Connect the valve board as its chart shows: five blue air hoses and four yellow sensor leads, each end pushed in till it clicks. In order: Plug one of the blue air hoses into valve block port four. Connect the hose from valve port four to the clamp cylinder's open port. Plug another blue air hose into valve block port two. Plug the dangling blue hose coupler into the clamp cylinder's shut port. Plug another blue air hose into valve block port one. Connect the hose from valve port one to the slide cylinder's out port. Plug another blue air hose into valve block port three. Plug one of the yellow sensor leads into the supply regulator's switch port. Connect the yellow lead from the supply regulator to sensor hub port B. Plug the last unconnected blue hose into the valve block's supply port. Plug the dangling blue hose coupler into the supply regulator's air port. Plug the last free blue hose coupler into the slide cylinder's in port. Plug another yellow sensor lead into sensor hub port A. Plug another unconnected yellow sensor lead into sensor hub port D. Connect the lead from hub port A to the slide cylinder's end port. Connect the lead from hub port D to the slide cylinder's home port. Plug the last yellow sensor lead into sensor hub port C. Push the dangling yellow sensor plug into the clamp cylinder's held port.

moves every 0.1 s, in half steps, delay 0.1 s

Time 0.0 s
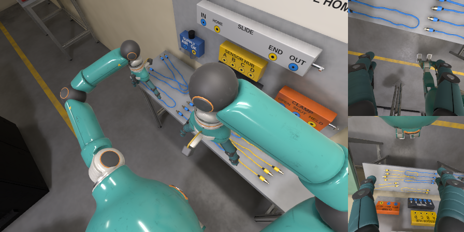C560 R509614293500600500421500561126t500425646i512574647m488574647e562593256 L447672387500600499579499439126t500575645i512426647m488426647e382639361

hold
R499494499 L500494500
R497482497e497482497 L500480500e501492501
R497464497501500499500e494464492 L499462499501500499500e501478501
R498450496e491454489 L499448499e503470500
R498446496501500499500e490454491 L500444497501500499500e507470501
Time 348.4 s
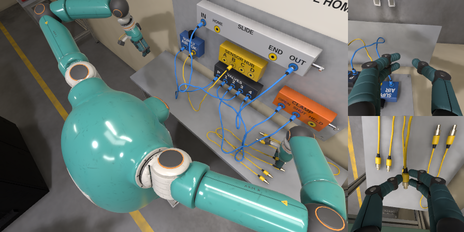C560 R583703308507600500544497590009t500486645i512513646m488512646e556611244 L442655434509599508432500573025t500522645i512480646m488479646e362597430

R444448490499464501500
R444448490499464501500
R444450493499464501500
R443450497499464501500
R443448500500462500500
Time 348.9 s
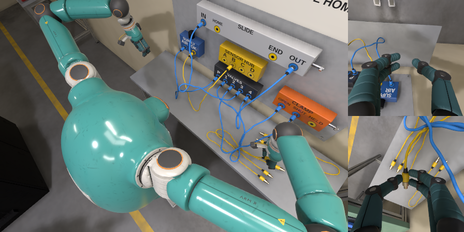C560 R569690306507600501514498599009t500486645i512513646m488512646e551605237 L442655434509599508432500573025t500522645i512480646m488479646e362597430

R442450507500462500500
R441452514499464501500
R443454521499464501500
R445456528499462501500
R445460537500462500500
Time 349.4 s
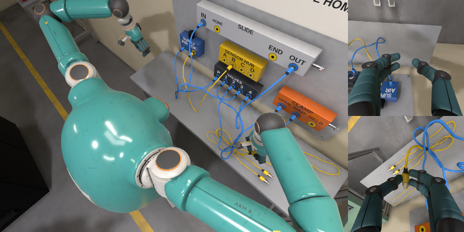C560 R552676309506600503475499597009t500486645i512513646m488512646e549601236 L442655434509599508432500573025t500522645i512480646m488479646e362597430

R447464544500464500500
R450466546499464499500e528492552
R450466549499464499500
R449466553500464500500
R446464556499466501500
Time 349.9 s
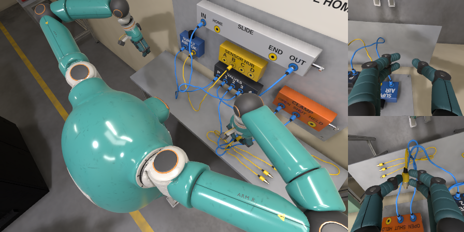C560 R538666322507600504444500583009t500486645i512513646m488512646e556599250 L442655434509599508432500573025t500522645i512480646m488479646e362597430

R442464558499474501500
R440462559501482501500
R439460561501490501500
R441460562i500482492e500472598
R441462562t500521490
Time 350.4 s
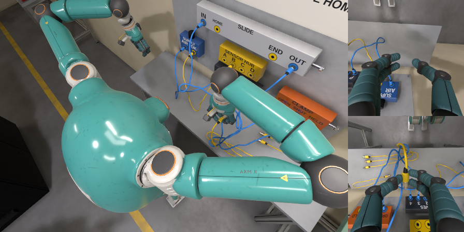C560 R522655338506600505429500571009t500486645i512513646m488512646e560595276 L442655434509599508431500573025t500522645i512480646m488479646e362597430

R442462564
R449466570
R460472577
R477484585
R494494589e476498570
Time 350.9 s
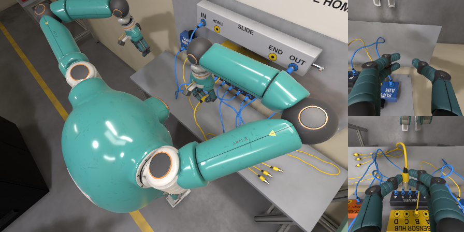C560 R510647355506600505429501571009t500486645i512513646m488512646e557590297 L442655434509599508432500573025t500522645i512480646m488479646e362597430

R513504590e480506560
R527514587e483514552
R536522582
R539522582
R542526582
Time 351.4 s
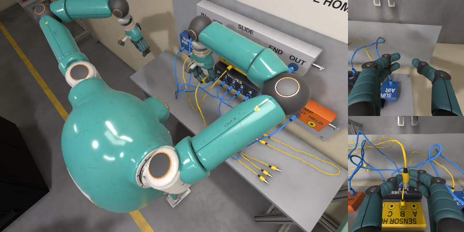C560 R515649381505600505429500571009t500486645i512513646m488512646e551594316 L442655434509599508431500573025t500522645i512480646m488479646e362597430

R545524579
R544524573501500499500
R543524566
R536522549
R528516531
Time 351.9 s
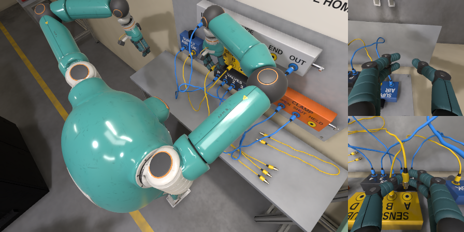C560 R527655400505600505429500571009t500486645i512513646m488512646e546601327 L442655434509599508431500573025t500522645i512480646m488479646e362597430

R516508515
R506502505
R501500501
hold
hold
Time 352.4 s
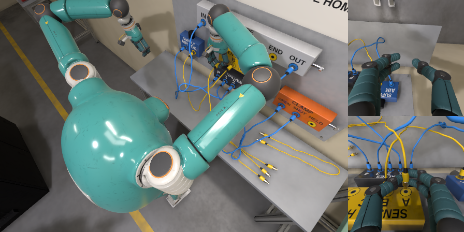C560 R530657404506600505429500571009t500486645i512513646m488512646e545602328 L442655434509599508432500573025t500522645i512480646m488479646e362597430

hold
R500500500
hold
R501500501
R507502507e496496504
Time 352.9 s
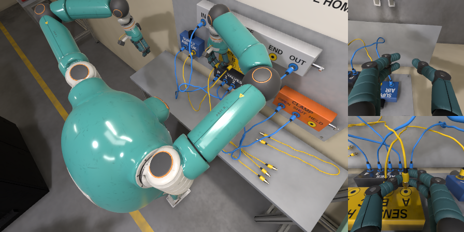C560 R530657404506600505429500571009t500486645i512513646m488512646e545602328 L442655434509599508432500573025t500522645i512480646m488479646e362597430

R513504512e493498507
R510504512
R509504508
R507504507
R507504507
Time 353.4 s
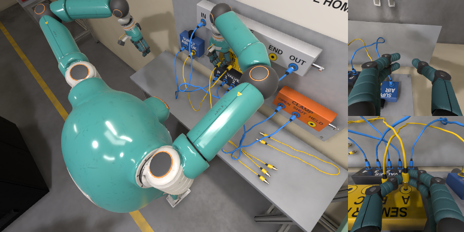C560 R533658406506600505429500571009t500486645i512513646m488512646e544603330 L442655434509599508432500573025t500522645i512480646m488479646e362597430

R506502508
R507500507
R506500505
hold
hold
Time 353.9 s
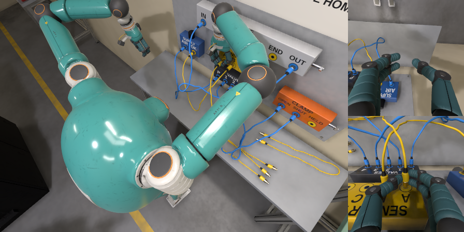C560 R534658407505600505429500571009t500486645i512513646m488512646e544603331 L442655434509599508432500573025t500522645i512480646m488479646e362597430

hold
hold
hold
hold
hold
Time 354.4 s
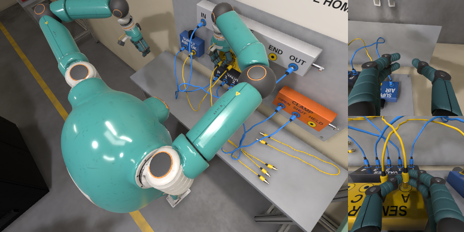C560 R534658407506600505429500571009t500486645i512513646m488512646e544603331 L442655434509599508432500573025t500522645i512480646m488479646e362597430

R507502504t500530484i500475487m500475487
R510502507t500532481i500473485m500473485
R515502511
R519502515
R521504516
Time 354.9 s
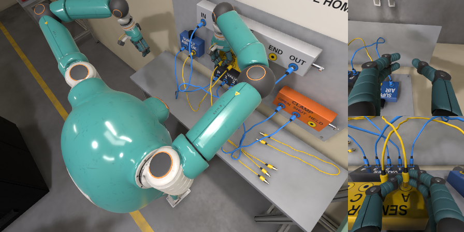C560 R534658408505600505429500571008t500486645i512512646m488511646e543604332 L442655433509599508432500573025t500522645i512480646m488479646e362597430

R522504517t500533479i500474486
R519504515m500473486
R520504513
hold
hold
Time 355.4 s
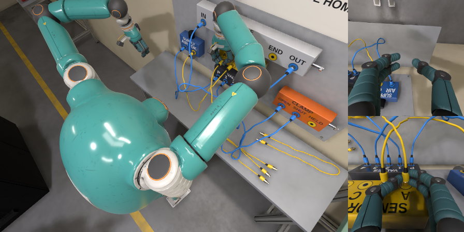C560 R535658408505600505429500570008t500486645i512513646m488511646e542604333 L441655433509599509432500573025t500522645i512480646m488479646e362597430

R513504509
R509504505
R504502501
R500502500
R500500500
